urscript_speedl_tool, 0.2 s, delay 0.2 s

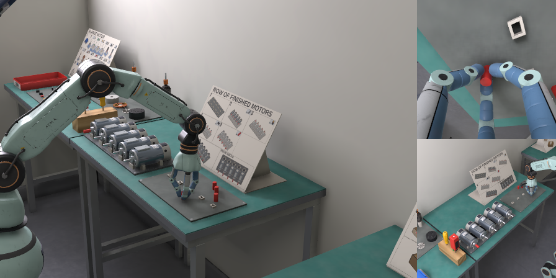R -80 896 1797, -12 99 -9, 92 8 -37, 10, tips 0 -12 146, 11 6 146, -12 7 147. Base. Camera 1722, 0 36 93, 100 0 0

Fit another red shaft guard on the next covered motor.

speedl(in_tool([-0.004, -0.020, -0.096, -0.04, 0.06, 0.00]), a=5)
rq_move(255)
set_thumb([0.000, 0.000, 0.000])
set_index([0.000, 0.000, 0.000])
set_middle([0.000, 0.000, 0.000])
set_base([0.000, 0.000, 0.00])
